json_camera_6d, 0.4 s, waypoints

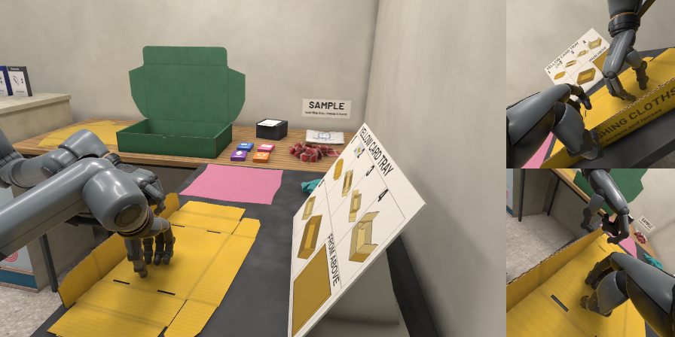R -212 192 688, -1 93 36, 14 -35 93, 23, tips 18 28 123, 25 66 125, 6 67 125, -14 67 121. L -237 109 791, 33 91 26, -92 24 32, 26, tips 18 -18 107, 27 -76 109, 6 -44 75, -13 -40 67. Base. Camera 444, 1 -93 -35
{"right": {"position": [-0.212, 0.192, 0.688], "rotation": [-0.991, -0.061, 0.122, 0.136, -0.353, 0.926], "gripper": 0.023, "thumb": [0.018, 0.028, 0.123], "index": [0.025, 0.066, 0.125], "middle": [0.006, 0.067, 0.125], "ring": [-0.014, 0.067, 0.121]}, "left": {"position": [-0.237, 0.109, 0.791], "rotation": [-0.231, 0.340, -0.912, -0.915, 0.242, 0.322], "gripper": 0.026, "thumb": [0.018, -0.018, 0.107], "index": [0.027, -0.076, 0.109], "middle": [0.006, -0.044, 0.075], "ring": [-0.013, -0.040, 0.067]}, "base": [0.000, 0.000, 0.000]}

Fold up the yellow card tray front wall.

{"right": {"position": [-0.213, 0.204, 0.691], "rotation": [-0.990, -0.067, 0.120, 0.136, -0.346, 0.928], "gripper": 0.020, "thumb": [0.018, 0.030, 0.123], "index": [0.025, 0.067, 0.125], "middle": [0.006, 0.067, 0.125], "ring": [-0.015, 0.066, 0.121]}, "left": {"position": [-0.235, 0.111, 0.792], "rotation": [-0.231, 0.339, -0.912, -0.916, 0.239, 0.321], "gripper": 0.027, "thumb": [0.017, -0.016, 0.108], "index": [0.027, -0.076, 0.109], "middle": [0.006, -0.043, 0.075], "ring": [-0.013, -0.040, 0.067]}, "base": [0.000, 0.000, 0.000]}
